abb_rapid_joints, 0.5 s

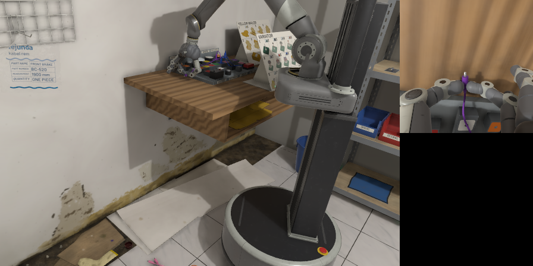R joints 16 40 -10 96 1 43 -27, 627 -245 889, 13 -4 -99, 95 -29 14, 4, tips 0 -17 157, 30 95 176, 0 10 160, -30 94 176. Torso joints 754. Base. Camera 218 1287 1351, 18 -87 -45, -97 -23 7
MoveAbsJ [15.9,39.5,-10.4,96.2,0.8,43.4,-27.1], vmax, fine, tool0;
g_MoveTo 3.5;
Set_thumb [0.0,-16.7,157.1];
Set_index [30.3,94.7,175.9];
Set_middle [0.0,10.1,159.6];
Set_ring [-30.3,94.3,176.3];
Set_torso [753.8];
Set_base [0.0,0.0,0.0];

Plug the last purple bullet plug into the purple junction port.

MoveAbsJ [15.9,42.0,-9.8,95.8,1.9,40.9,-26.5], vmax, fine, tool0;
g_MoveTo 0.0;
Set_thumb [0.0,-7.2,151.8];
Set_index [30.3,95.7,175.7];
Set_middle [0.0,-5.2,150.0];
Set_ring [-30.3,94.4,176.3];
